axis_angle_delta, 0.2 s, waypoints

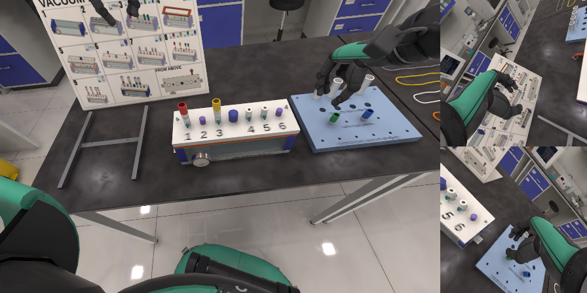R 527 -102 948, 0 0 -100, 81 59 0, 24, tips 15 27 124, 23 66 125, 6 67 125, -10 40 66, -21 39 60. L 507 351 1086, 0 0 -100, -94 34 0, 36, tips 15 -21 124, 24 -72 125, 7 -73 125, -10 -40 66, -22 -39 59. Base. Head 17 46. Camera 154 24 1230, 52 21 -83, 29 -96 -5

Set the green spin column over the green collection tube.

right position: 1.8 -3.7 -3.0; rotation: -0.17 0.06 -0.98 2.9; gripper: 2.4; thumb: 0.0 0.0 0.0; index: 0.0 0.0 0.0; middle: 0.0 0.0 0.0; ring: 0.0 0.0 0.0; little: 0.0 0.0 0.0
left position: 0.0 0.0 0.0; gripper: 3.6; thumb: 0.0 0.0 0.0; index: 0.0 0.0 0.0; middle: 0.0 0.0 0.0; ring: 0.0 0.0 0.0; little: 0.0 0.0 0.0
